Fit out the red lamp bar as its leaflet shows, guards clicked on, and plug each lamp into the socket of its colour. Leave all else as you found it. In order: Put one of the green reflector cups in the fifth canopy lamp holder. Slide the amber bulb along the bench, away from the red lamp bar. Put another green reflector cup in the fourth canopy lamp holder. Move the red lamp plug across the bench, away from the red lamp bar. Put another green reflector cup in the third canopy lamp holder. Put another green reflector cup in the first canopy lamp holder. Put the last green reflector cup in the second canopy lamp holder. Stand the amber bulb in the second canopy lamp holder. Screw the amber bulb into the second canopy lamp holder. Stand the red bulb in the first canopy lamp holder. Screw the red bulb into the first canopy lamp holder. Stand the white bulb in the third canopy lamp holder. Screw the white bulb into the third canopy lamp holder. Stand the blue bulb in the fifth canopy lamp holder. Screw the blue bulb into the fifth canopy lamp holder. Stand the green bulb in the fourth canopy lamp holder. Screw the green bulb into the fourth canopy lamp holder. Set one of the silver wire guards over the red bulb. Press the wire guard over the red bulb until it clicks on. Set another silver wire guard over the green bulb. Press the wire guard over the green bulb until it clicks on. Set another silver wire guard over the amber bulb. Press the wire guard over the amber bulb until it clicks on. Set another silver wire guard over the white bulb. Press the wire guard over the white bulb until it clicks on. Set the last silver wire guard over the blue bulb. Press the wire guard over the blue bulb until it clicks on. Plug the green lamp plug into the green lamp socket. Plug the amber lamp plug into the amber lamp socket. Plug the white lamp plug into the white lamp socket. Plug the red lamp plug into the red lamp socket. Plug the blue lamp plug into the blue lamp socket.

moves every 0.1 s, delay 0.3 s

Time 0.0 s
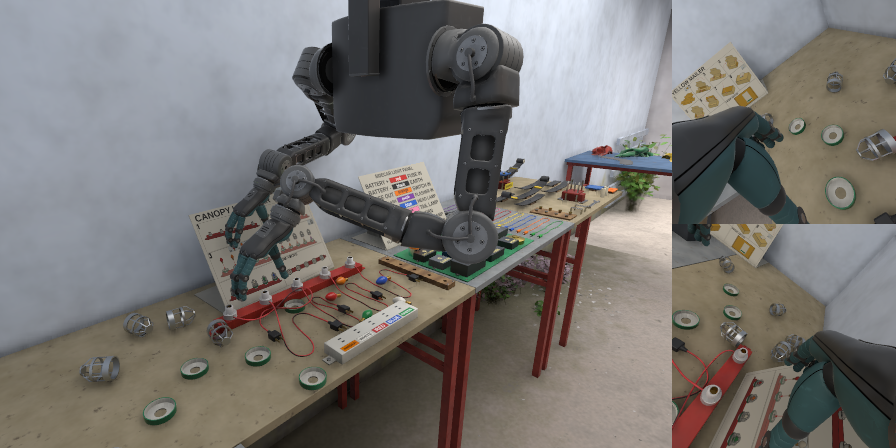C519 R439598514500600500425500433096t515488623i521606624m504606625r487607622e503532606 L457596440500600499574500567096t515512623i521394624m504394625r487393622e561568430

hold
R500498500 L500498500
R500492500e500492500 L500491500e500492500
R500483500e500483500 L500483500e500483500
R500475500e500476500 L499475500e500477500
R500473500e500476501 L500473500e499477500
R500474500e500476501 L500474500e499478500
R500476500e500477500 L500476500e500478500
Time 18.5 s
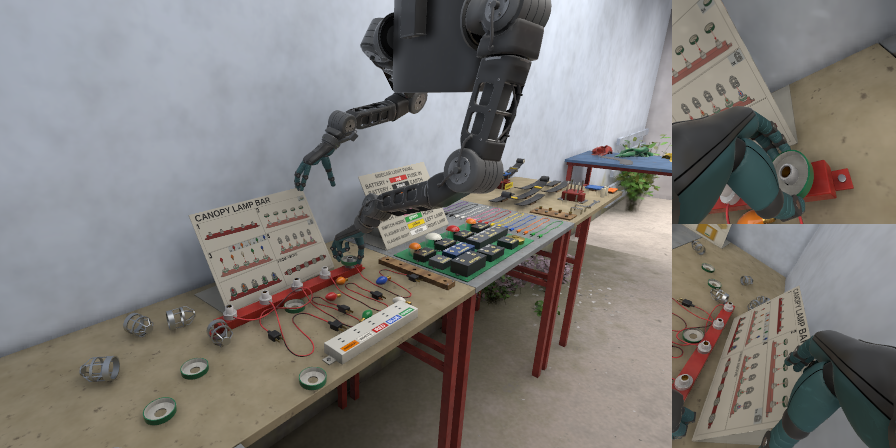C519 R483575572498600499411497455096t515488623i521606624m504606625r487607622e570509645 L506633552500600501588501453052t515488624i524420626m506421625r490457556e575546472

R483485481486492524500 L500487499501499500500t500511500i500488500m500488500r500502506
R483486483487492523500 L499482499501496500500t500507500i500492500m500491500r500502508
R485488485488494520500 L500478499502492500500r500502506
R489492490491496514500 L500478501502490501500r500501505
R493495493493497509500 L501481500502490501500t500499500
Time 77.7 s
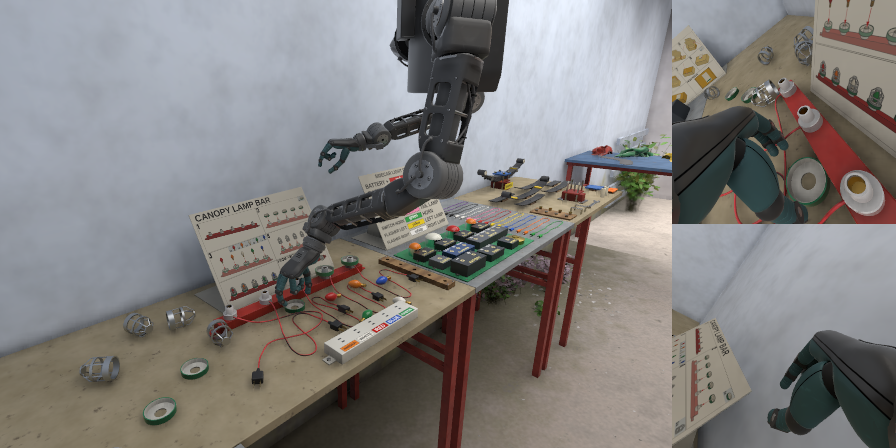C519 R490565599443581488421442483016t515525625i515569626m507544574r490540566e618510630 L467636496500600500574500567069t515495624i523411626m506411625r490460566e549545461

L500505500
L500502500
hold
hold
Lt500487500i500511500m500512500
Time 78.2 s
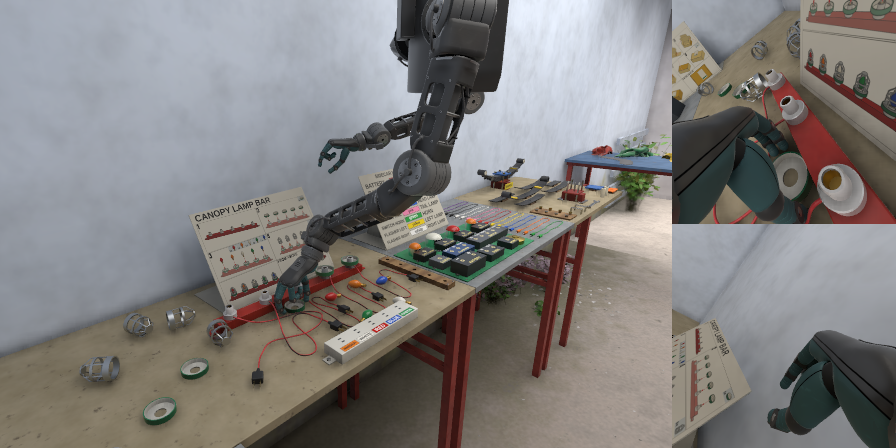C519 R490565599443581488421442483016t515525625i515569626m507544574r490540566e618510630 L466642498500600499574500567069t515495624i523411626m506411625r490460566e546545467

hold
Lt500488500i500511500m500512500
Lt500498500i500499500m500500499
Lt501490499i500502499m500503498r500500498
Lt501482498i500506499m500507498r500500497
Lt501481497i499509499m500509498
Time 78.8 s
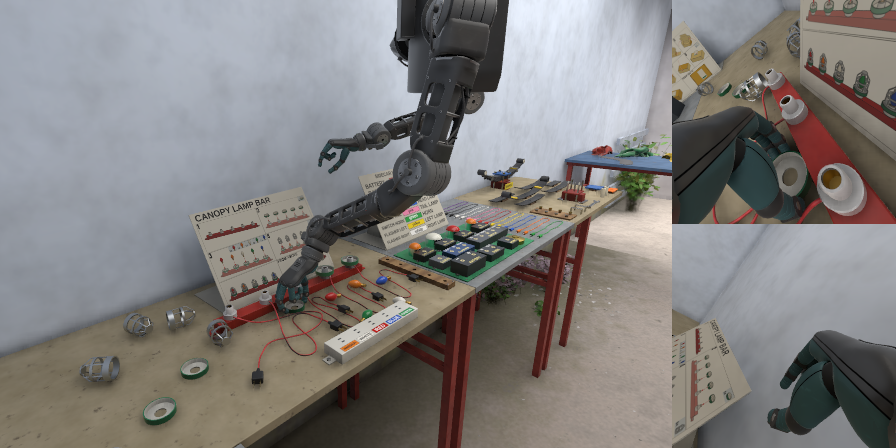C519 R490565599443581488421442483016t515525625i515569626m507544574r490540566e618510631 L466642498500600499574500567054t515488624i523419626m506420626r490460566e546545467

Lt501480497i499512499m500512498r500500497
Lr500500497
Lm500512498
Lt501480497r500500497
hold
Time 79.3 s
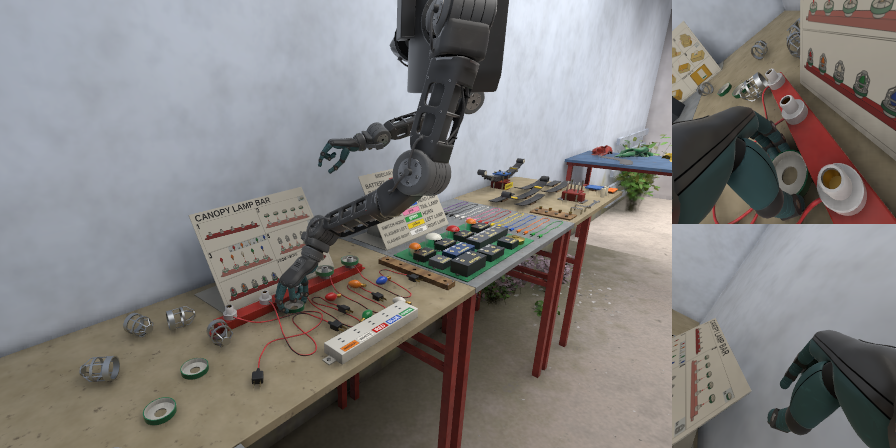C519 R490565599443581488421442482016t515525625i515569626m507544574r490540566e618510631 L466642498500600499574500567052t515486624i524419625m506419625r490459562e546545467

hold
L501499499r500499497
L502498498
L504495496
L505491494t500479497r500499499
L505485494
L503482497
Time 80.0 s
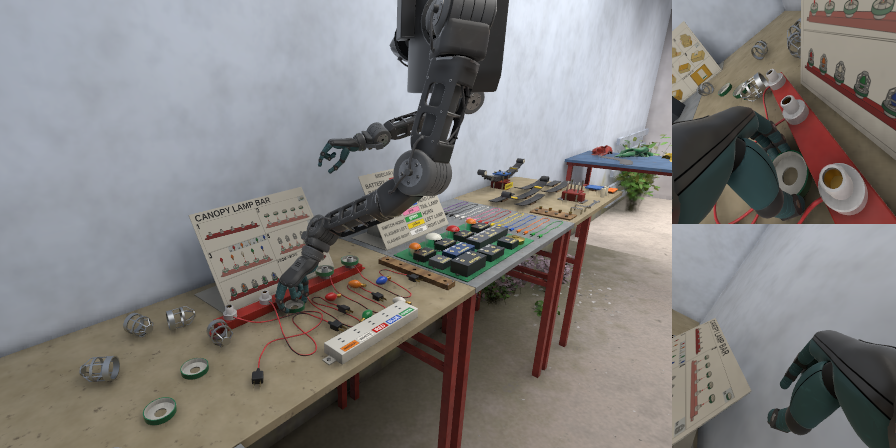C519 R490565599443581488421442483016t515525625i515569626m507544574r490540566e618510631 L466642498500600499574500567052t515487624i524420625m506420625r490459557e546545466

L501484499
L500489500e501499492
L500495500
hold
hold
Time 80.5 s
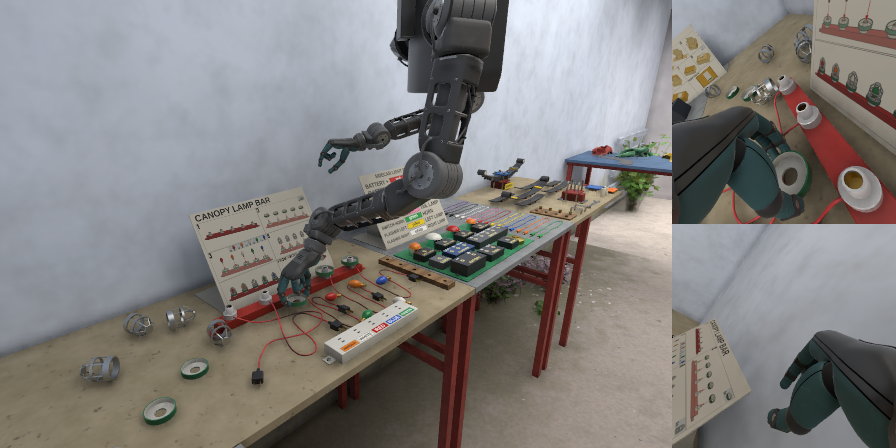C519 R490565599443581488421442483016t515525625i515569626m507544574r490540566e618510631 L468635496500600499574500567052t515487624i524420625m506420625r490458556e551545461

hold
hold
L500497500
L500493501
L500487503500502500500
L499481507500503500500
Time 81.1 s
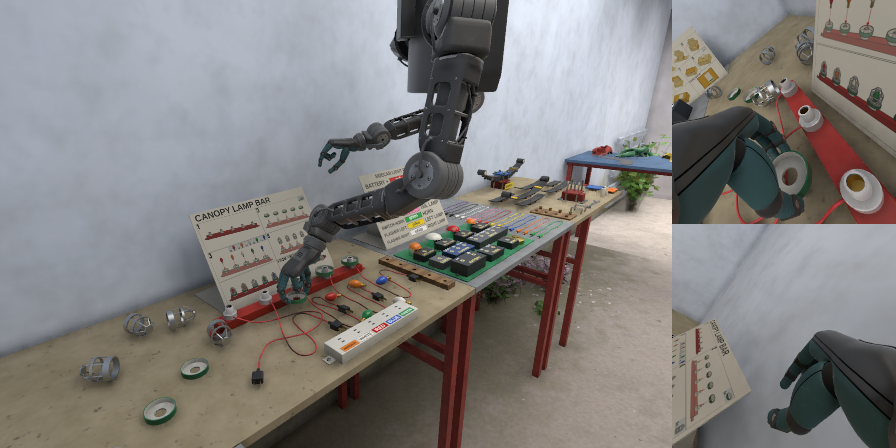C519 R490565599443581488421442483016t515525625i515569626m507544574r490540566e618510631 L468634496500600499574500567052t515487624i524420625m506420625r490458556e550545460

L499473513501505500500
L499467519501506500500
L499467524500507500500
L498471529500507500500t502479497r499499500
L498478530500507500500e492499508
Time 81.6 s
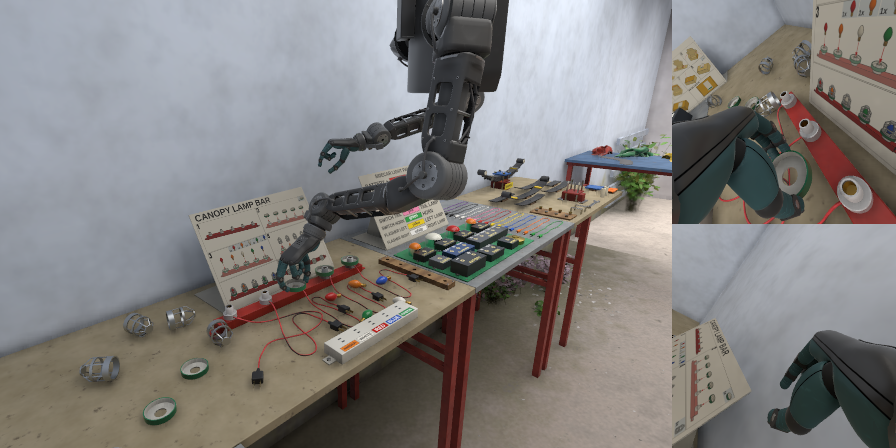C519 R490565599443581488421442483016t515525625i515569626m507544574r490540566e618510631 L467624500500600500577500563052t515487624i524420625m506420625r490458556e552545458

L498485526500506499500e491499509
L499492520500504500500e493500508
L499497514500502500500
L500500506500501500500
L499500502
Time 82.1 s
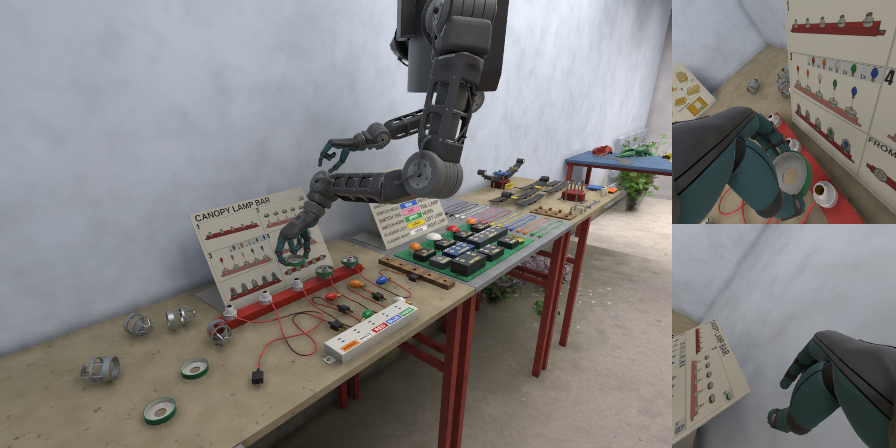C519 R490565599443581488421442483016t515525625i515569626m507544574r490540566e618510630 L466613513500600500584500554052t515487625i524420625m506420625r489457556e550545460

hold
hold
hold
L500504500
L500508500
L501516499
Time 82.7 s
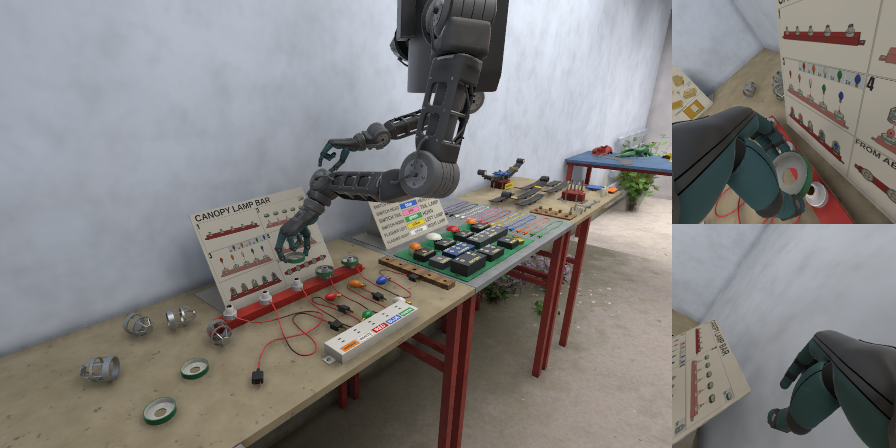C519 R490565599443581488421442483016t515525625i515569626m507544574r490540566e618510630 L466612515500600500585500553052t515487625i524420625m506420625r489457556e549545462

L500521499
L501526499500500499500
L500527500
L500525500
L500521500
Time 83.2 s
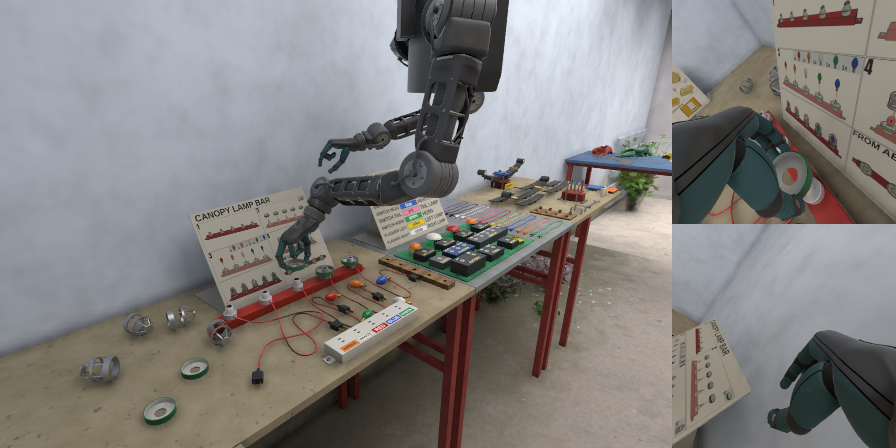C519 R490565599443581488421442482016t515525625i515569626m507544574r490540566e618510630 L466619515500600500585500553052t515487625i524420625m506420625r489457556e549545463

L500517500
L500513500
L500509500
L500506500
hold
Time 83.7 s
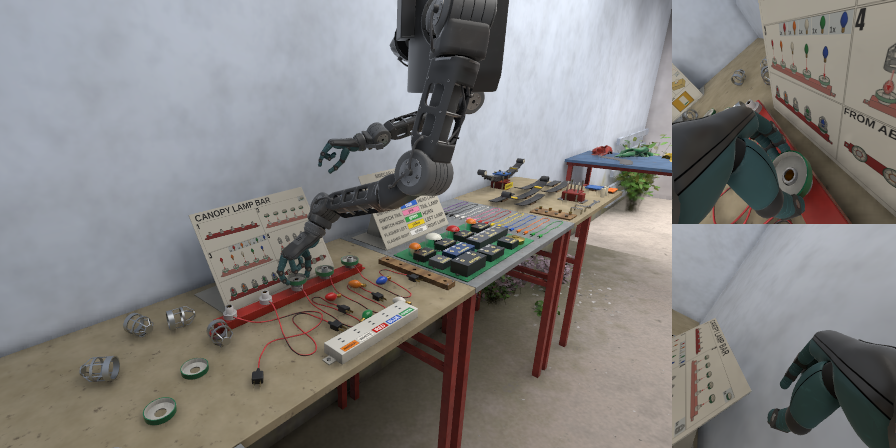C519 R490565599443581488421442483016t515525625i515569626m507544574r490540566e618510630 L467630515501600500585499553052t515487625i524420625m506420625r489457556e547545468

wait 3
Lt500489499i500505500m500505500
Lt500499500i500501500m500501500
Lt500502500i500498500m500498500
Lt500504500i500496500m500496500
Lt500510500i500489500m500489500r500501502
Lt500512500i500489500m500488500r501502506
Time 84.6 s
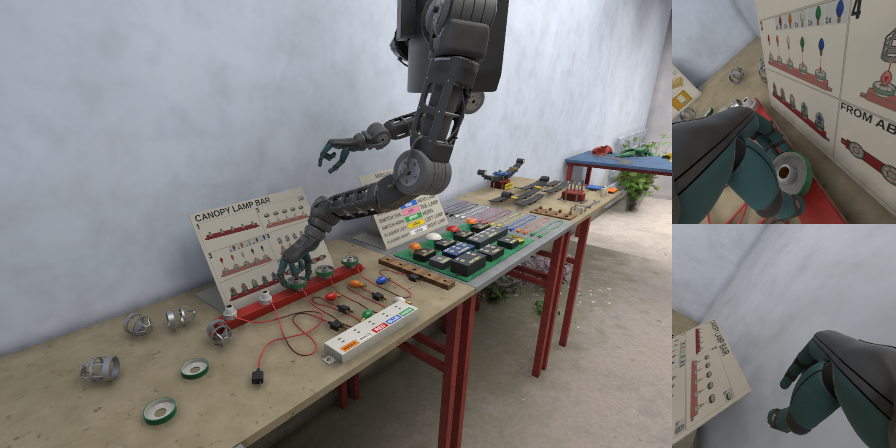C519 R490565599443581488421442483016t515525625i515569626m507544574r490540566e618510630 L466632515501600500585499553054t515488625i524419626m506419626r489457556e546545469

Lt500508500i500493500m500492500r501503507
Lt500502500m500498500r501502506
L500499500r500501504
L500497500r500500503
L500494499
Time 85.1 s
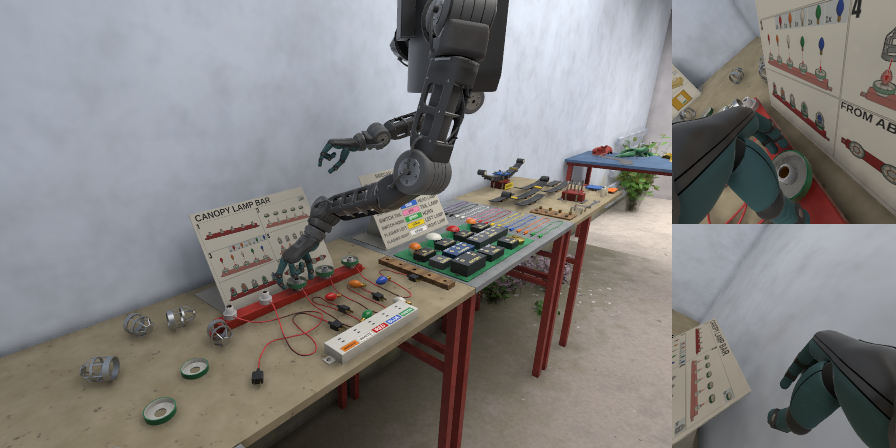C519 R490565599443581488421442483016t515525625i515569626m507544574r490540566e618510630 L467632515501600500585499553078t515500625i524408626m506407626r490459562e546545469

L500489499500501500500
L500484500500503500500
L500479500500506500500e502499483
L500478501500509500500
L500479499500511500500
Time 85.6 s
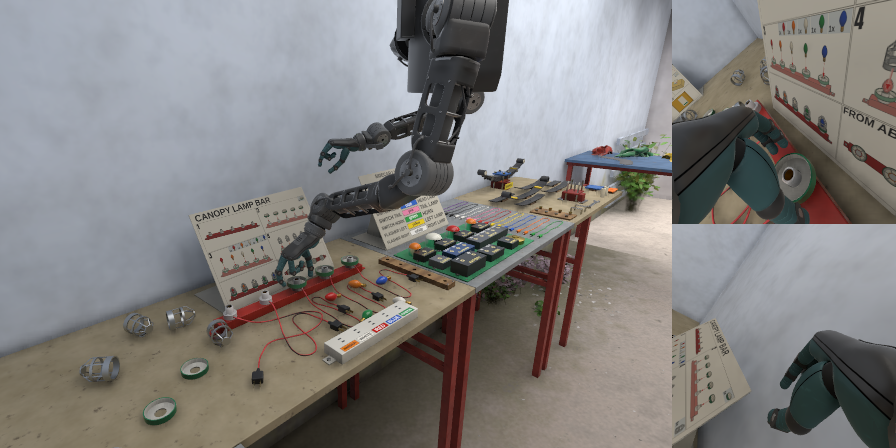C519 R490565599443581488421442483016t515525625i515569626m507544574r490540566e618510630 L467629515501600500585499553076t515499625i524408626m506408626r490460566e547545468

L500483500500510500500
L500488500500509501500
L500493501500506501500
L500497500500503500500
hold
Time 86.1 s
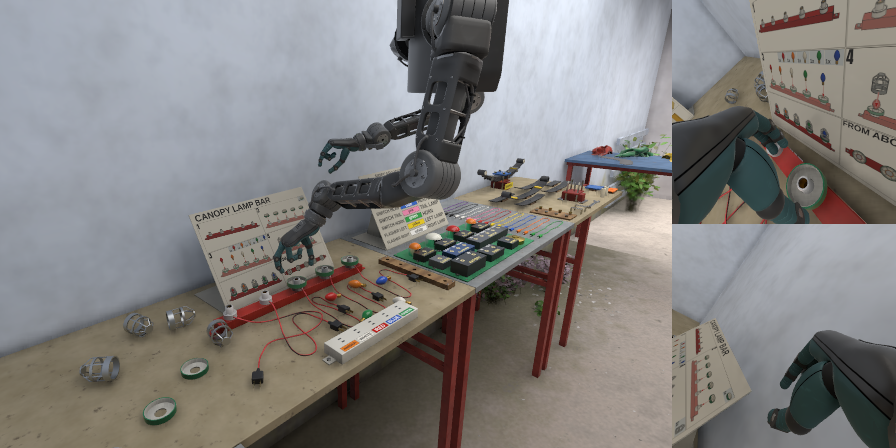C519 R490565599443581488421442483016t515525625i515569626m507544574r490540566e618510631 L467619515501600500592499539076t515499625i524408626m506408626r490460566e548545459

hold
hold
L501500500 B500501501
B504504503
B511509509
B519516515
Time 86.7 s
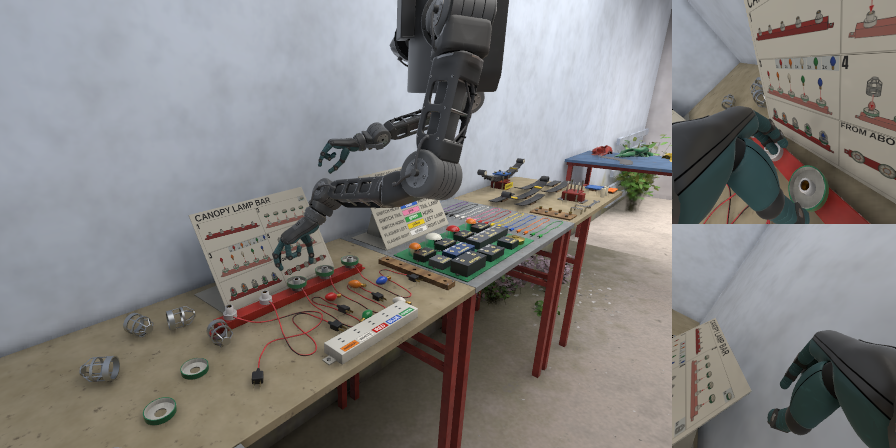C519 R490565599443581488421442482016t515525625i515569626m507544574r490540566e618510630 L466618515500600500594500535076t515499625i524408626m506408626r490460566e548544457

B527523522
B535528528
B542532534
B548536538
B554539541
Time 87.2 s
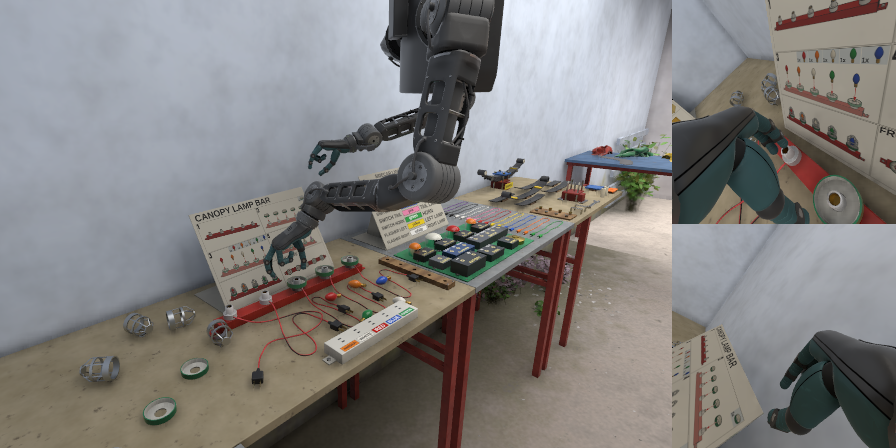C519 R479565587444581485421442479016t515525625i515569626m507544574r490540566e609510626 L460618503500600500592500539076t515499625i524408626m506408626r490460566e545544450

B559539544
B562539546
B564538547
B564535546
B563531545
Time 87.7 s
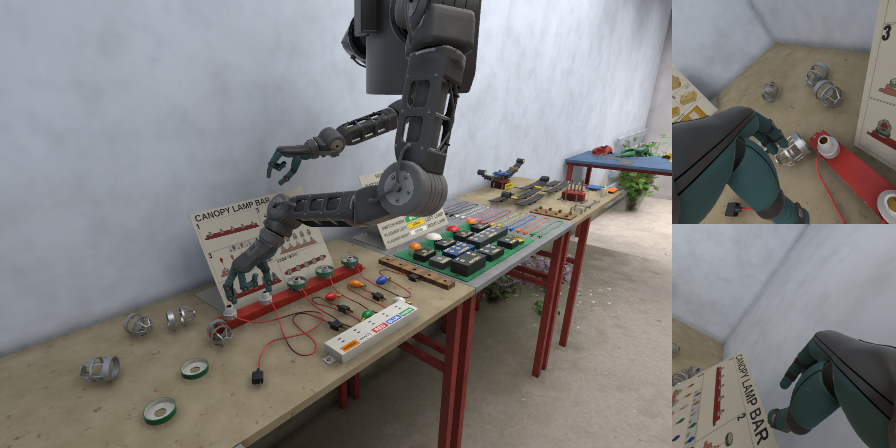C519 R447565553446581477425442468016t515525625i515569626m507544574r490540566e572510611 L440618467500600500585500552076t515499625i524408626m506408626r490460566e533544428

B561528542
B557524539
B551520535
B543516530
B535512524
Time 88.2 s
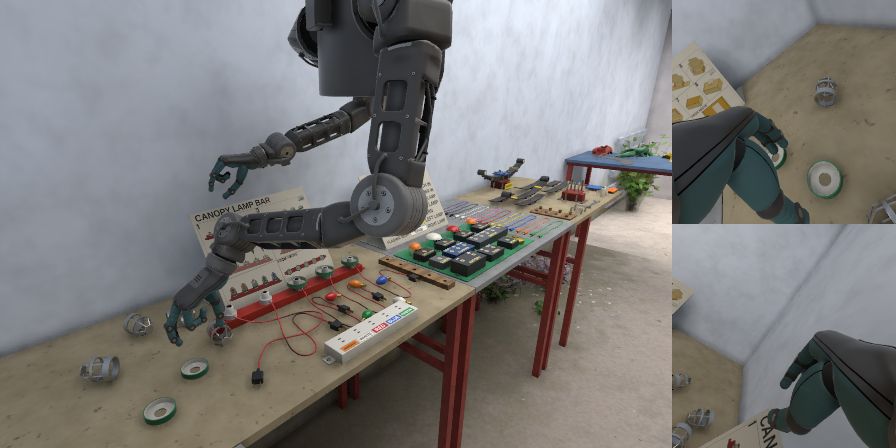C519 R415565514451581469431442457016t515525625i515569626m507544574r490540566e529510590 L421618428500600500576500565076t515499625i524408626m506408626r490460566e519544403

B526508518
B517504511
hold
hold
hold
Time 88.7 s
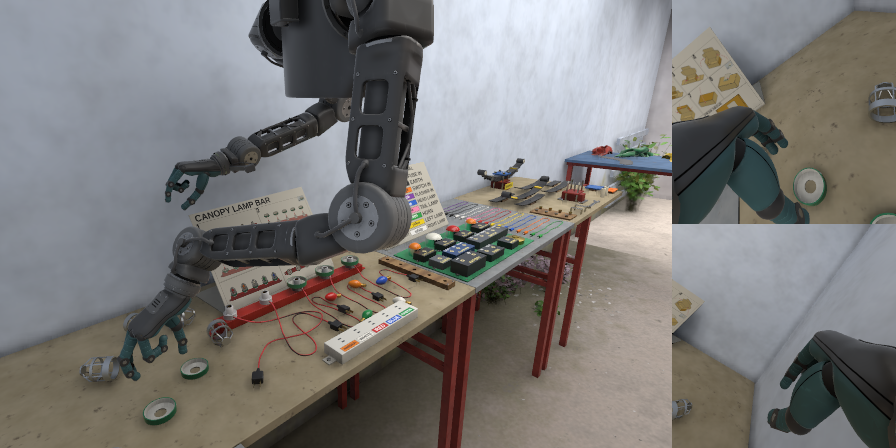C519 R397565492454581465435442451016t515525625i515569626m507544574r490540566e502510575 L412618406500600500570500571076t515499625i524408626m506408626r490460566e511544389

hold
hold
hold
hold
L501502497
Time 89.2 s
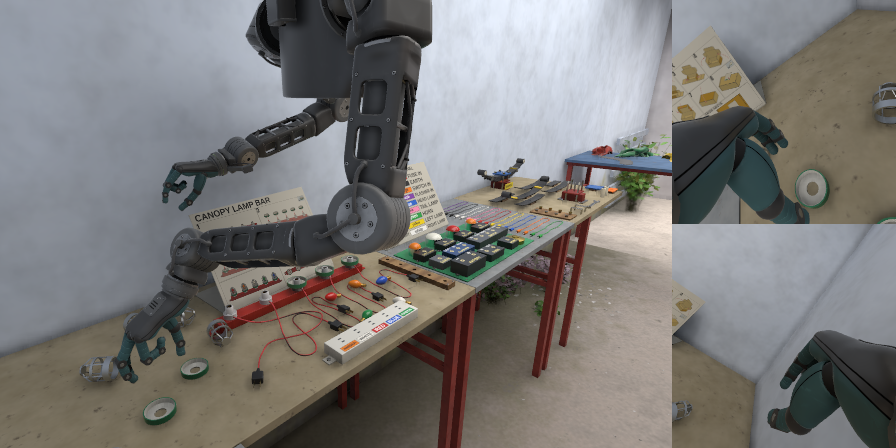C519 R397565491454581465435442451016t515525625i515569626m507544574r490540566e500510575 L411618406500600500570500571076t515499625i524408626m506408626r490460566e510544388

L502505494500501500500
L504512489500502500500
L504518488500503500500
L505521487500503500500
L504521488500503500500
L503518491500502500500
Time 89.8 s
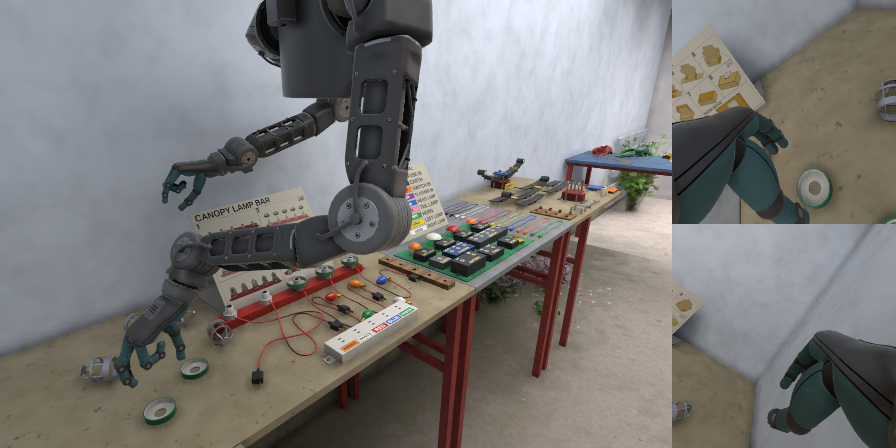C519 R397565491454581465435442451016t515525625i515569626m507544574r490540566e500510574 L412620404500600500571500570076t515499625i524408626m506408626r490460566e511544387

L502513495500502500500
L501507499
hold
hold
hold
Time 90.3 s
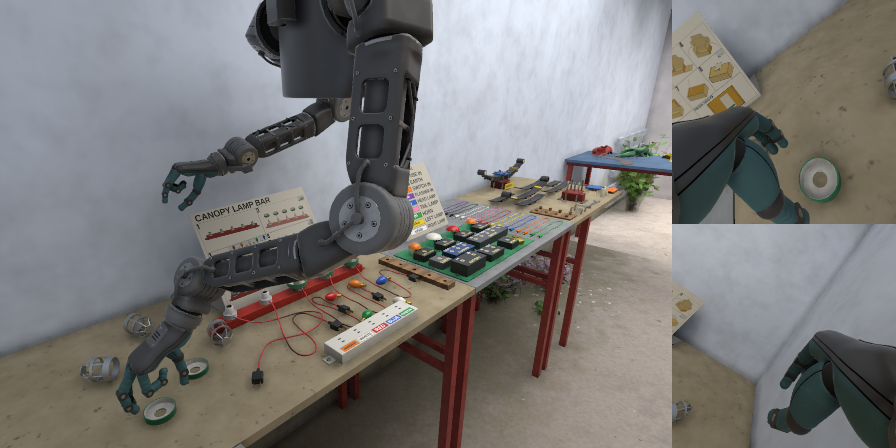C519 R397565491454581465435442451016t515525625i515569626m507544574r490540566e500510574 L414630399501600500574500567076t515499625i524408626m506408626r490460566e511544385

hold
hold
L500500501
hold
L500500501
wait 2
L497503502
L495508505
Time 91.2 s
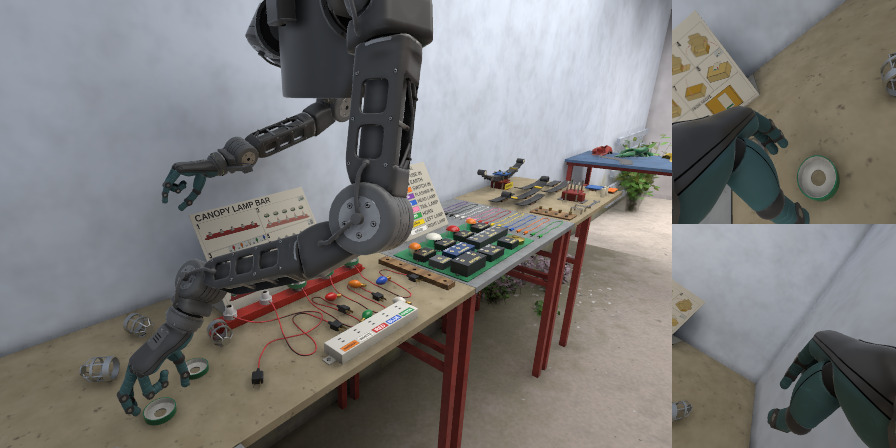C519 R397565491454581465435442451016t515525625i515569626m507544574r490540566e500510574 L414630399500600500574500567076t515499625i524408626m506408626r490460566e511544386

L491515508500500501500
L491520509
L493521508
L495519505
L498515501
L499510499
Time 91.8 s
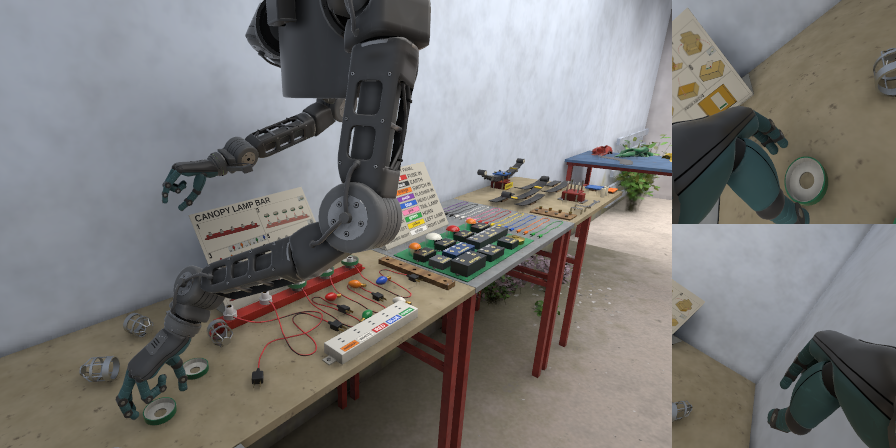C519 R397565491454581465435442451016t515525625i515569626m507544574r490540566e500510574 L411636401500600500574500567076t515499625i524408626m506408626r490460566e506544390

L500505500
hold
hold
hold
Lt500490500i500511500m500511500
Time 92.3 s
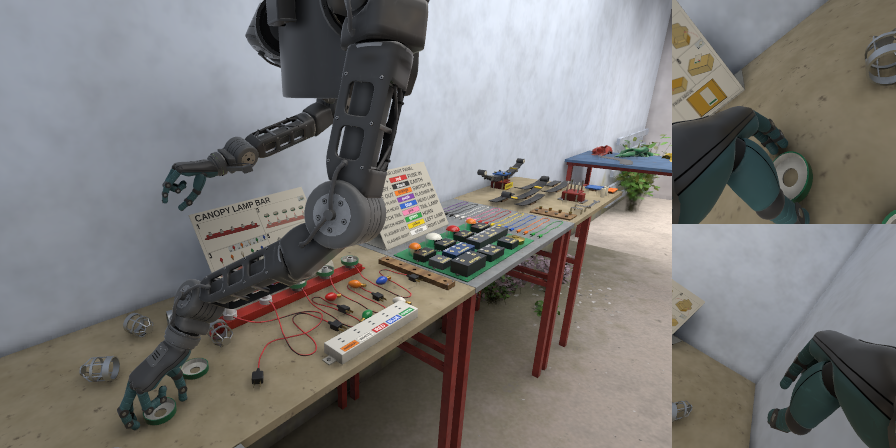C519 R397565491454581465435442451016t515525625i515569626m507544574r490540566e500510574 L410642403500600500574500567076t515499625i524408626m506408626r490460566e502544394

hold
Lt500490500i500511500m500512500
Lt500491500i500510500m500507500
Lt500491500i500505500m500506500
Lt500499499i500501499m500502499
Lt501491499i499503499m500505498r500500498
